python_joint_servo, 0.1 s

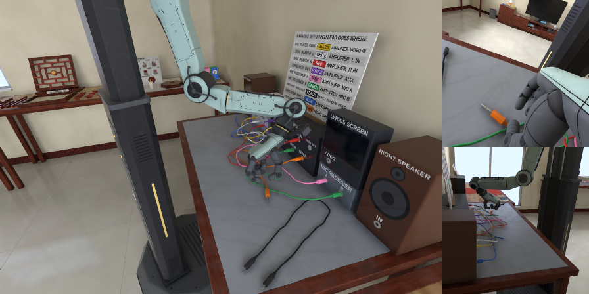R joints 51 7 77 -30 -111 156, 202 -354 834, -12 -27 -95, -91 42 0, 12, tips 22 35 129, 23 78 131, 8 53 89, -13 48 80. Torso joints 803. Base. Camera -223 -792 1310, 45 75 -49, 84 -54 -6
arm.servo_j([0.882, 0.126, 1.346, -0.532, -1.941, 2.721])
arm.gripper.move(0.012)
arm.move_thumb(0.022, 0.035, 0.129)
arm.move_index(0.023, 0.078, 0.131)
arm.move_middle(0.008, 0.053, 0.089)
arm.move_ring(-0.013, 0.048, 0.080)
torso.move(0.803)
base.move(0.000, 0.000, 0.000)

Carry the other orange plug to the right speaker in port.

arm.servo_j([0.922, 0.150, 1.296, -0.544, -1.898, 2.699])
arm.move_thumb(0.022, 0.034, 0.129)
arm.move_middle(0.008, 0.052, 0.089)
